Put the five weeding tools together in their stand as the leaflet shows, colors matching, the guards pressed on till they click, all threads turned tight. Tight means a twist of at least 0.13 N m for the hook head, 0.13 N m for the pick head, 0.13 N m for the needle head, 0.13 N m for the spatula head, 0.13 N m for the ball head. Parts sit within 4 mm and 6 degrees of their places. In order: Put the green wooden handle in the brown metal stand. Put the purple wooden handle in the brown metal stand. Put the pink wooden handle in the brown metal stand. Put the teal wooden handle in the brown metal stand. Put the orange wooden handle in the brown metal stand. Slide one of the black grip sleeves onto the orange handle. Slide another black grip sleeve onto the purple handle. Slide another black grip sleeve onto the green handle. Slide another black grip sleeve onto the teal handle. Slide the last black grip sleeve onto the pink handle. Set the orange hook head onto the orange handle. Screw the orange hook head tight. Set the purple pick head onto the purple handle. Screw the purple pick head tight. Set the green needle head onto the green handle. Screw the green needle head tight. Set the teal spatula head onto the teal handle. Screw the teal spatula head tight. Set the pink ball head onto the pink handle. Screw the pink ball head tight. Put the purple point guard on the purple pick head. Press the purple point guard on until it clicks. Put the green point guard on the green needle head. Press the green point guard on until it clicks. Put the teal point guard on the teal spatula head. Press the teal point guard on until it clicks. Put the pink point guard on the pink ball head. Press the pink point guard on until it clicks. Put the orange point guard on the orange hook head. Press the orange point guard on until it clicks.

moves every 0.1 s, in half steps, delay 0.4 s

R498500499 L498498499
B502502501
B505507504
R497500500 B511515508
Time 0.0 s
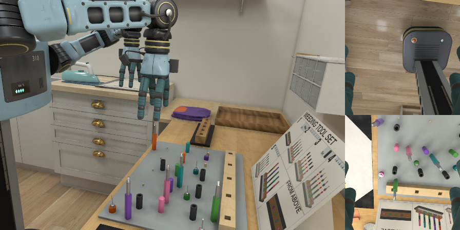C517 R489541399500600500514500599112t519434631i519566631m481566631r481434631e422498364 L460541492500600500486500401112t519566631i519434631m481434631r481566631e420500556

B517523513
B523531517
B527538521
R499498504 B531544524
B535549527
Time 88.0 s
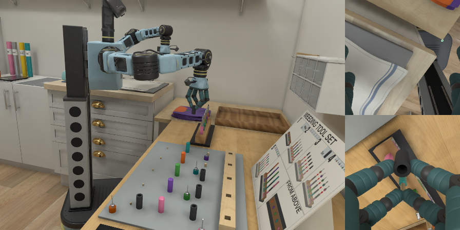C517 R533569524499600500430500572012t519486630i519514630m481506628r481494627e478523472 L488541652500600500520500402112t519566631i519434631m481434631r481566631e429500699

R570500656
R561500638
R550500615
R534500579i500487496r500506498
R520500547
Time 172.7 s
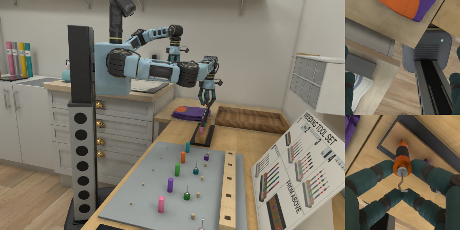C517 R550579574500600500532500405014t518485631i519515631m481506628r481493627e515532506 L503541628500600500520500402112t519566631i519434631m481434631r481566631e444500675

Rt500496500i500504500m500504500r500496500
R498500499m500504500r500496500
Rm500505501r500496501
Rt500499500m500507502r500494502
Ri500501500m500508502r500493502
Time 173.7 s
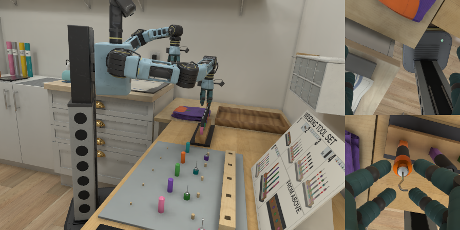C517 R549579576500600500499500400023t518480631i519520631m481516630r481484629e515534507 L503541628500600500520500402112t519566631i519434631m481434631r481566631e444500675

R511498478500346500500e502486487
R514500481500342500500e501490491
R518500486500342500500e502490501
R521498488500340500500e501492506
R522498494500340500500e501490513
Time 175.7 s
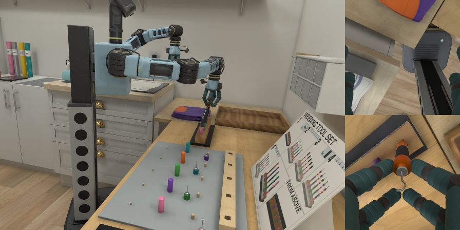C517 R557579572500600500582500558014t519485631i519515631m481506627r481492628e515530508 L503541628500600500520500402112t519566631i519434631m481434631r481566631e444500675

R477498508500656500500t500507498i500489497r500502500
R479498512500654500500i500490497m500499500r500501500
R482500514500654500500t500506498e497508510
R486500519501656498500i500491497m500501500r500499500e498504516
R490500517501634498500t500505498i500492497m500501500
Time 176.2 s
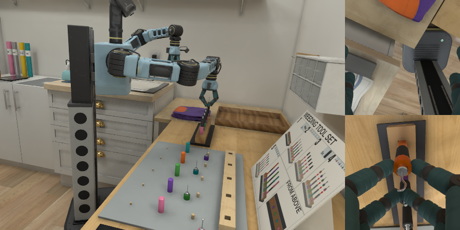C517 R552579571500600500591500459014t519485631i519515631m481506628r481492628e515531504 L503541628500600500520500402112t519566631i519434631m481434631r481566631e444500675

R495500511500592500500t500504499i500493498m500502501r500498501
R496500505500548500500t500502499i500496498m500501500r500499500
R497500500500524500500t500501500i500499500m500499500r500501500
R498498496500490500500t500498500i500502500m500501500r500499500
R501498488500440500500t500496500i500504500m500503500r500497500
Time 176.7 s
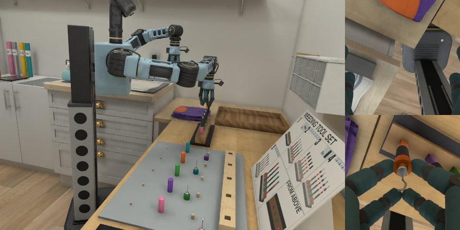C517 R549579575500600500515500401014t519485631i519515631m481507628r481491628e515533506 L503541628500600500520500402112t519566631i519434631m481434631r481566631e444500675

R504498481500392500500t500495500i500505500m500505500r500495500
R506500477500360500500t500497500m500507501r500495501
R511500478500346500500i500502500m500508502r500494502e502490487
R514500481500342500500m500507502r500494502e501488488
R519498484500340500500m500506502r500495501e501488496
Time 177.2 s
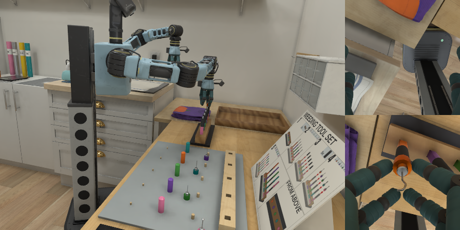C517 R550579575500600500516500401020t519482631i519518631m481509628r481489629e515533507 L503541628500600500520500402112t519566631i519434631m481434631r481566631e444500675

R521498488502340501500m500504501r500496501e500492503
R522498494500340500500e500490510
R523498499500340500500e500488520
R521498505500340500500
R520498510500340500500
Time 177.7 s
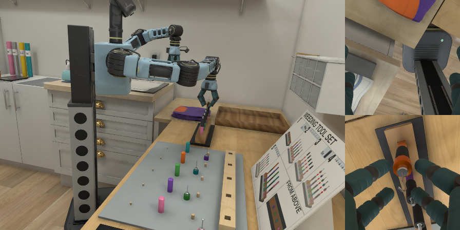C517 R552580571500600500593500463025t519480631i519521631m481518631r481481631e515531504 L503541628500600500520500402112t519566631i519434631m481434631r481566631e444500675

R515498511500364500500t500505500i500494500m500495500r500505500
hold
Rt500505500i500494500r500505500
Rt500503499i500496499m500497499r500504499
R496500495501520498500t500505498i500491496m500493497r500508497
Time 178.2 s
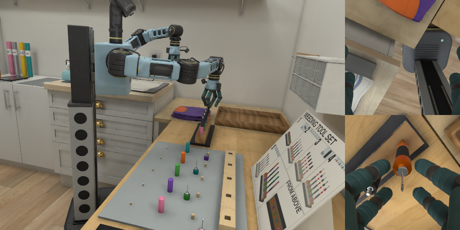C517 R557579572500600500577500564025t519480631i519521631m481520631r481480631e515530507 L503541628500600500520500402112t519566631i519434631m481434631r481566631e444500675

R490500490500566500500t500508496i500487494m500489495r500511495
R485500487500610500500t500508497e501502481
R481498486500638500500t500508497i500487495m500493498r500507497
R477498488500650500500
R476498492500654500500r500504499
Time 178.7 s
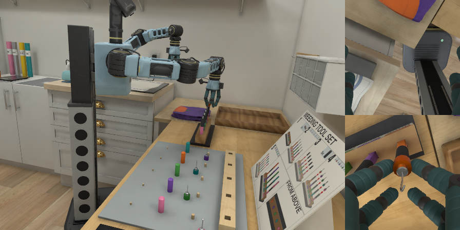C517 R558579573500600500560500580014t519485631i519515631m481512629r481489630e515529509 L503541628500600500520500402112t519566631i519434631m481434631r481566631e444500675

R475498497500656500500e499508487
R475498504500656500500e499504494
R475498507500656500500
R479498512500656500500
R482498514500656500500
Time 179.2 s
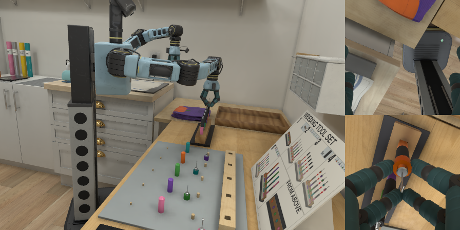C517 R554580571500600500600500500014t518485630i519515631m481507628r481494628e515531505 L503541628500600500520500402112t519566631i519434631m481434631r481566631e444500675

R486498519500656500500
R490498517501634498500
R495500511501590498500e499502514
R496498505501548498500t500504499i500493498m500499499r500502499
R497498500500522500500t500501500i500499500m500499500r500501500
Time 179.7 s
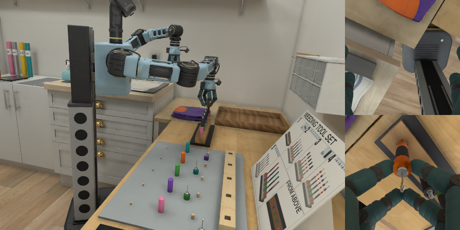C517 R550580573500600499550500413014t518485630i519515631m481507628r481494628e515532505 L503541628500600500520500402112t519566631i519434631m481434631r481566631e444500675

R497498500500512500500t500498500i500502500m500502500r500498500
Rt500496500i500504500m500504500r500496500
Rt500496500m500504500r500496500
Rt500498500m500505501r500495501
Ri500502500m500507502r500492502
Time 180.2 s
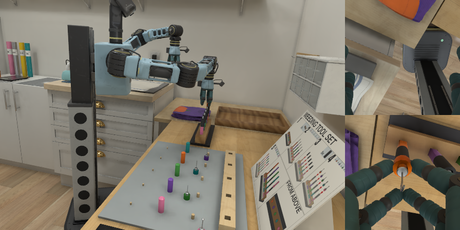C517 R549579575500600500501500400015t518484631i519516631m481507628r481493628e515533507 L503541628500600500520500402112t519566631i519434631m481434631r481566631e444500675

Rt500499500m500507502r500492502
Rm500506502r500493502
R499500494500478500500m500505501
R501500486500434500500m500503501r500497501
R502500480500390500500
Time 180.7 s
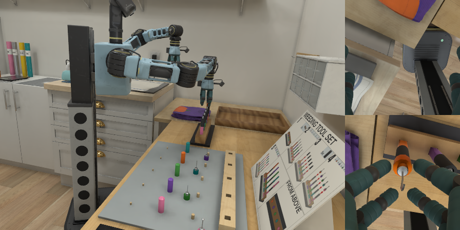C517 R549579575500600500499500400023t518481631i519520631m481514629r481486629e515533508 L503541628500600500520500402112t519566631i519434631m481434631r481566631e444500675

R508498476500360500500e501494481
R511498478500348500500e502488487
R517498480500342500500e501488491
R518498486500340500500e501488498
R521498488500340500500e500490503
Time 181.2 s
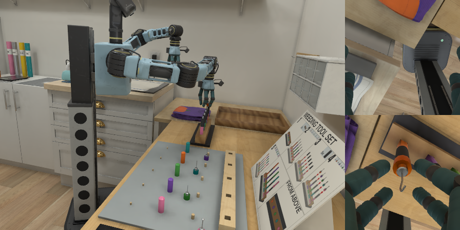C517 R550580574500600500534500406025t518480631i519520631m481520631r481480631e515533506 L503541628500600500520500402112t519566631i519434631m481434631r481566631e444500675

R522498494500342500500e500490510
R523500499500342500500e498494516
R521500505500342500500e498492523
R520498510500340500500e498492530
R516498509500364500500t500504500i500495500m500495500r500505500e497494528
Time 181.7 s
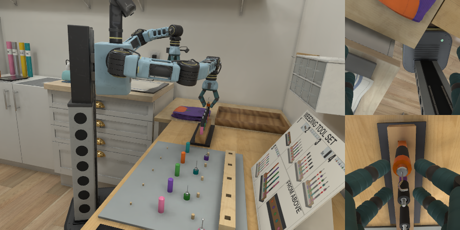C517 R553580571500600500599500483025t518479631i519520631m481520631r481480631e515531504 L503541628500600500520500402112t519566631i519434631m481434631r481566631e444500675

R508498506500412500500e497494518
Rt500504500i500495500m500495500r500505500
R498498499500488500500t500501500i500498499m500498499r500502499
R495498496500520500500t500503499i500494498m500494498r500506498
R490498490500566500500t500507498i500489496m500490496r500510496
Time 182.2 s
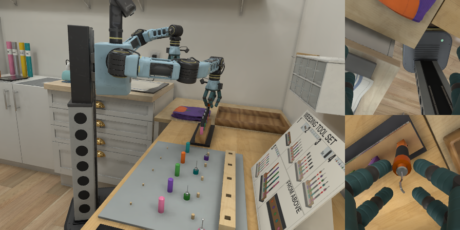C517 R558580572500600500566500575021t518481631i519518631m481518631r481482631e515529508 L503541628500600500520500402112t519566631i519434631m481434631r481566631e444500675

R485500487500608500500t500508497i500487495m500489496r500511496
R481500486501638498500
R477500488500650500500t500508497i500487495m500495498r500505498e501508478
R475498494500654500500e500504483
R474498498500654500500
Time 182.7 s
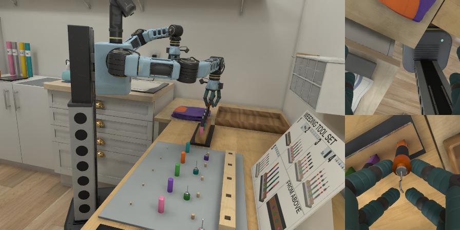C517 R557580572500600500571500571014t518484631i519515631m481509629r481491629e515529509 L503541628500600500520500402112t519566631i519434631m481434631r481566631e444500675

R475498504500654500500
R477498508500654500500
R479498512500656500500
R481498516500656500500e498506513
R486500519500656500500e497504518
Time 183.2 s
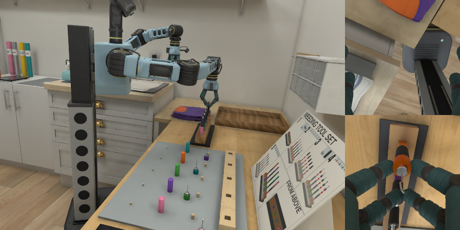C517 R553580571500600500598500479014t518485630i519515631m481506628r481494628e515531504 L503541628500600500520500402112t519566631i519434631m481434631r481566631e444500675

R490500517501634498500
R495500511501590498500
R496498505500548500500t500504499i500493498m500498499r500503499
R497498500500522500500t500501500i500499500m500499500r500501500
R498498496500490500500t500498500i500502500m500502500r500498500
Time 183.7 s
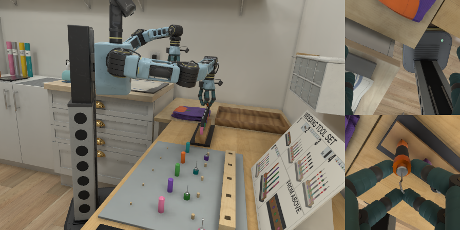C517 R550580574500600500531500405013t518485630i519514631m481506628r481494628e515533506 L503541628500600500520500402112t519566631i519434631m481434631r481566631e444500675

R501500488500440500500t500496500i500504500m500504500r500496500
R504500481500392500500m500504500r500496500
R506500477500360500500m500506501r500494501
R511498478500348500500i500502500m500507502r500493502e502490487
R514498481500344500500m500508502r500493502e503484492
